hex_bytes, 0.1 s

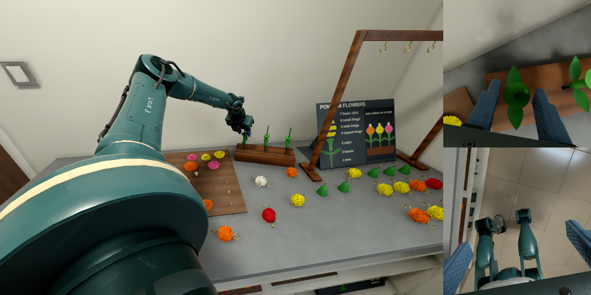R 380 123 -5, 0 100 0, 58 0 -82, 110. L 107 359 699, 33 81 48, 83 -1 -55, 39. Base. Head 55 32. Camera 497, 0 54 84, 100 0 0

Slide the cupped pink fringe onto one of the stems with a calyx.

8008008008008008000007FE7FB702800800800A60800800800800800
